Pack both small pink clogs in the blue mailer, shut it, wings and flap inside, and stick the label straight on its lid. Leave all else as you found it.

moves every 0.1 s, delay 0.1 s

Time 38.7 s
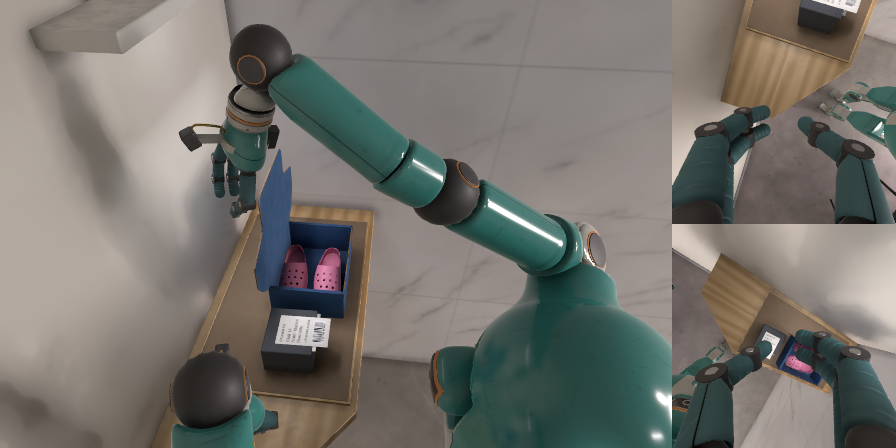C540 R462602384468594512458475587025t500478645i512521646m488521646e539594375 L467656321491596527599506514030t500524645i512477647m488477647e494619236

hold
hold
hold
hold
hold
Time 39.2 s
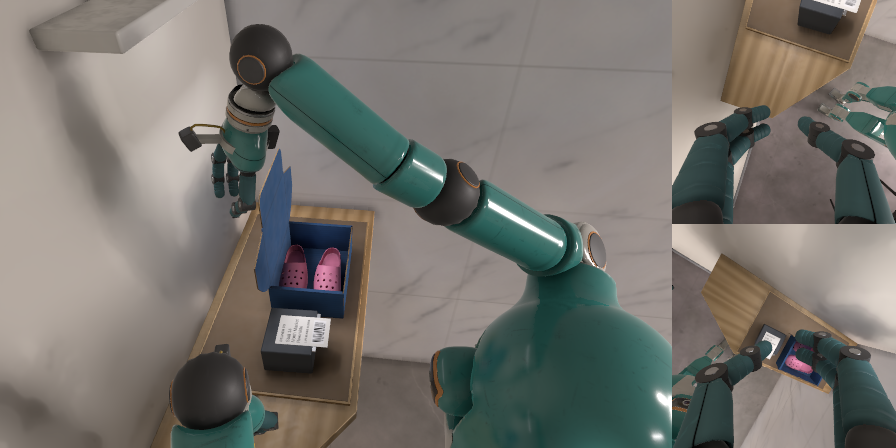C540 R462602384468594512458475587025t500478645i512521646m488521646e539594375 L467656321491596527599506514030t500524645i512477647m488477647e494619236

R500499501
R500498502500500501500
R499496503
R499494504500499502500
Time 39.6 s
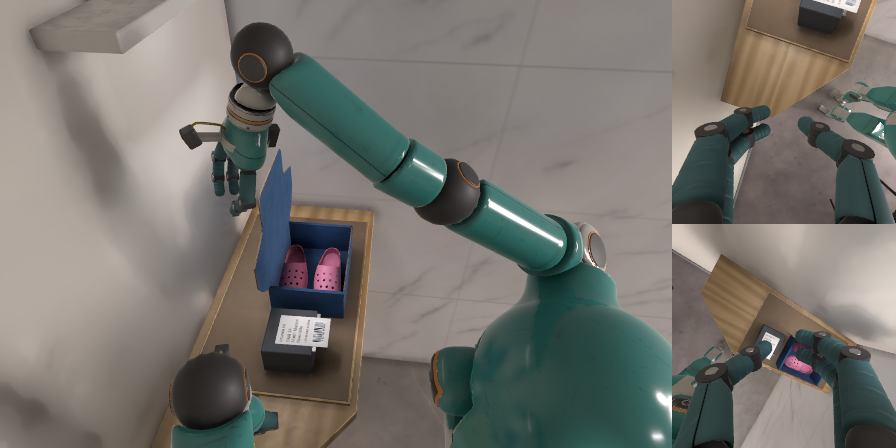C540 R462602385467594512458475587025t500478645i512521646m488521646e539593375 L467656321491596527599506514030t500524645i512477647m488477647e494619236

R499493507499499503500
R499492507499499503500
R498490508500499504500e498500505
R498488510500498504500e498500506
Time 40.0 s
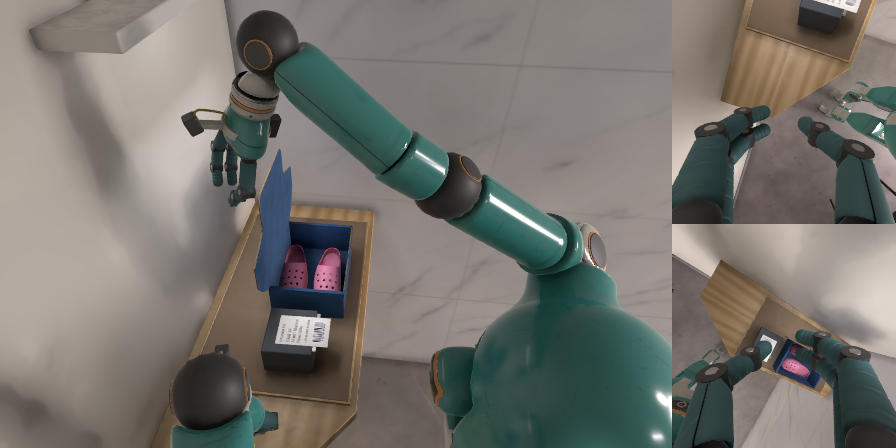C540 R461598387463592510458474587025t500478645i512521646m488521646e540592377 L467656320491596527599506514030t500524645i512477647m488477647e494619236

R498488510500498505500e499499506
R499483511500498506500e501495506 Le500499500
R498488512501498505500e498499508
R501476512502498507500e504492506
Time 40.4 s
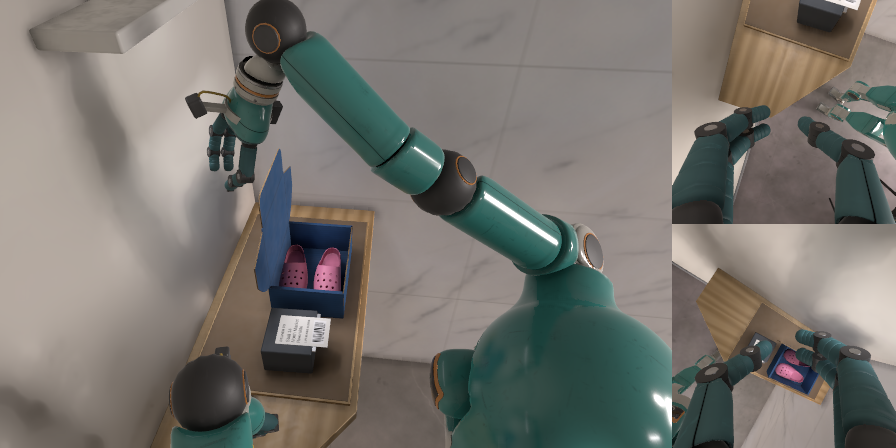C540 R460593392456590509458470586025t500478645i512521646m488521646e539593380 L467656321491596526599505514030t500524645i512477647m488477647e493621236

R497489514501497505500e500500511
R497484514502496506500e501498510
R499481513502496507500e500497508
R500480513503496507500e501498509
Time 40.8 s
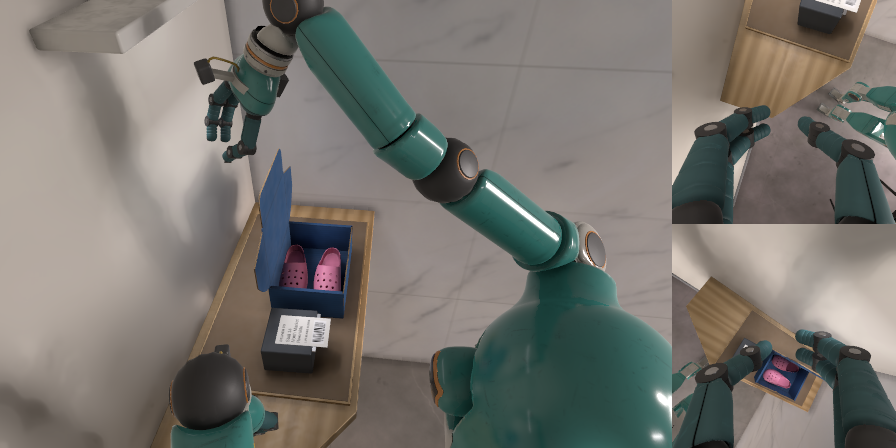C540 R459585398448585510457464583025t500478645i512521646m488521646e540590383 L467657321491596526599505514030t500524645i512477647m488477647e494619236

R500481513504496507500e500498510
R500482513505495506500e502498510
R500482512505495506500e502498509
R501481511506495506500e501498512
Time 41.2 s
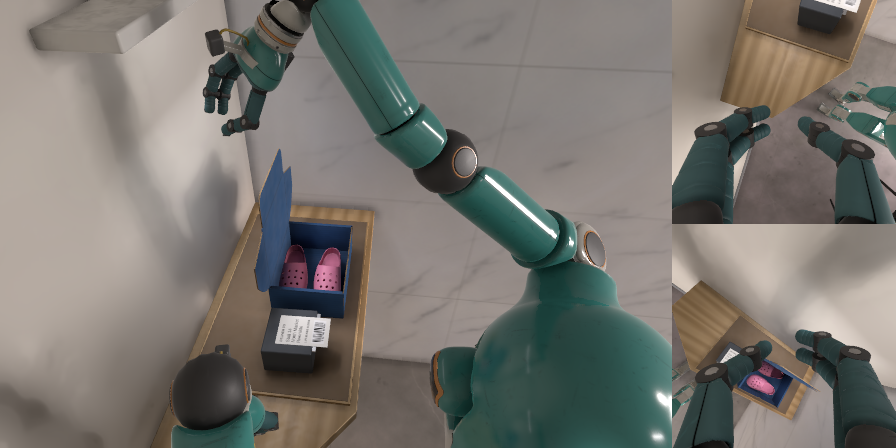C540 R459577403439579511455455577025t500478645i512521646m488521646e541589387 L467656321491596526599506514030t500524645i512477647m488477647e494619236

R501483510507494505500e501499511
R501486510508493505500e499500509
R501485509508493505500e500499509 Le499501499
R498492508508494502500e500502512
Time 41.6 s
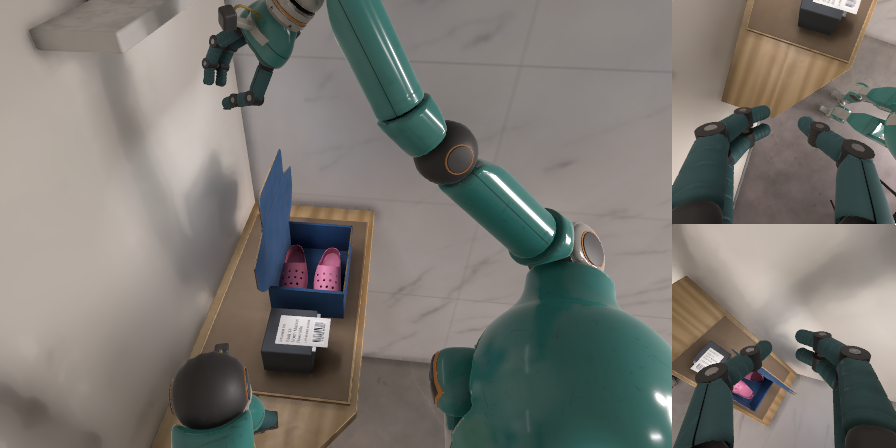C540 R459571409433573513452443566025t500478645i512521646m488521646e540590393 L467658320492596526599505514030t500524645i512477647m488477647e493621236

R503482505510494504500e503495510 Le502493499
R500494506510493501500e500501511
R493510508509492498500e494508514 Le494508501
R498494505510492500500e502498509
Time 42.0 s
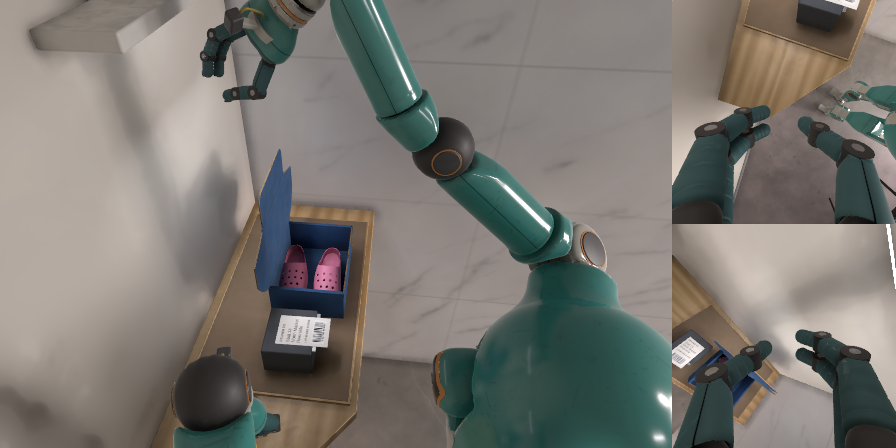C540 R459567411430569517448434554025t500478645i512521646m488521646e541589397 L467657320491596526599505514030t500524645i512477647m488477647e494619236

R495510506509493497500e496505512 Le497502501
R499501503510493498500e501500511
R494517507509493494500
R495512506508493495500e500502510
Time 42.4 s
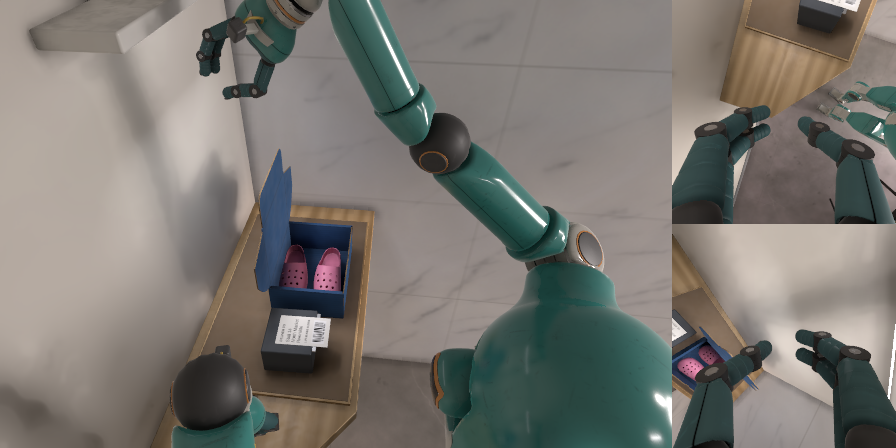C540 R458568414430569519441429538025t500478645i512521646m488521646e541590401 L467656320491596526599506514030t500524645i512477647m488477647e494619236

R493521508507493493500e498506514 Le498504502
R495520509508493493500e498504513
R495523510507494492500e498505511
R497521509506494492500e500505511
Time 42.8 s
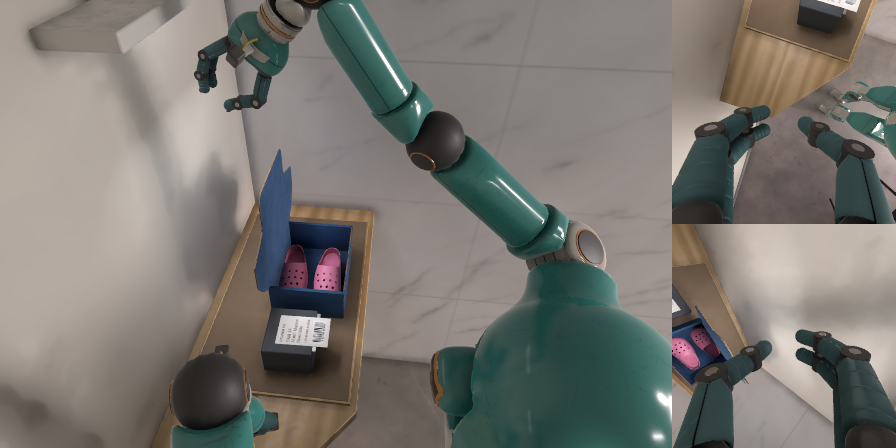C540 R456575417435573521431432524025t500478645i512521646m488521646e541591406 L467657321491596526599505514030t500524645i512477647m488477647e494619236

R497526511505494491500e499506512
R498526512504495491500e500504512
R499525512503495491500e500504510
R499529514502496491500e498506512
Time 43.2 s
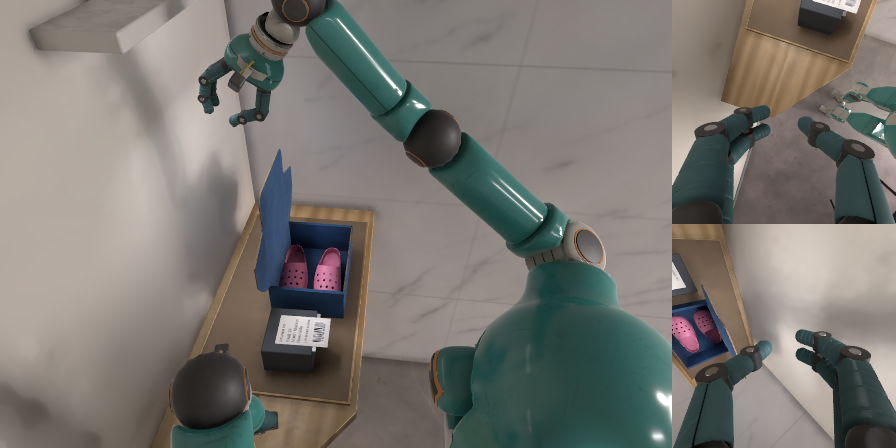C540 R455586422443579522421440513025t500478645i512521646m488521646e541593411 L467656321491596527599506514030t500524645i512477647m488477647e494619236

R500527514502496491500e499506511
R502524514502496491500e502504509
R502528514501497491500e499506510
R503524514500498492500e500505509
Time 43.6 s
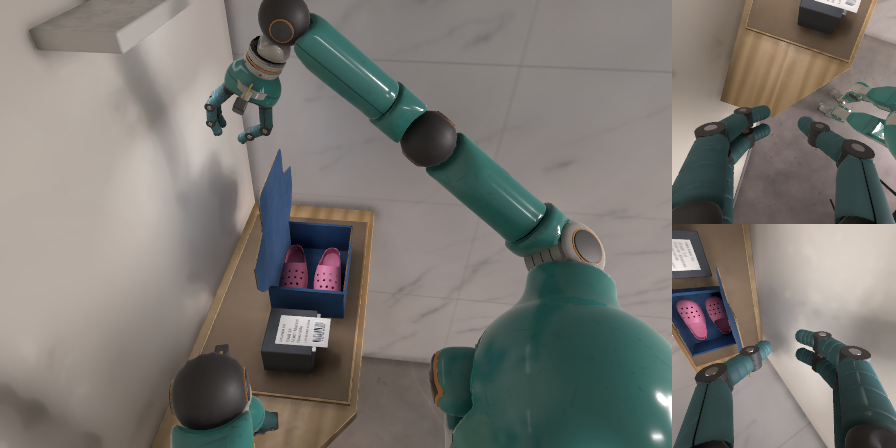C540 R456598428453586521413451507025t500478645i512521646m488521646e540596416 L467656320491596527599506514030t500524645i512477647m488477647e494619236

R503524514499498492500e500505507
R504522513499498493500e501503509
R504521512499498494500e500504509
R504519511499499494500e500504506
